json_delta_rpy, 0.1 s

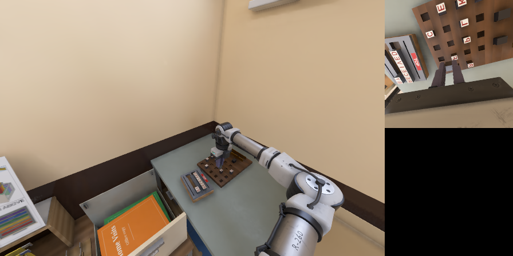R 806 73 892, 1 0 -100, 81 -58 1, 17. Base. Camera 255 32 1425, 82 30 -49, 35 -94 0

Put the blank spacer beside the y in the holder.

{"arm": {"position": {"x": -19.1, "y": 12.4, "z": 0.2}, "rotation": {"roll": 0.1, "pitch": 0.1, "yaw": -1.1}, "grip": 0.00}}
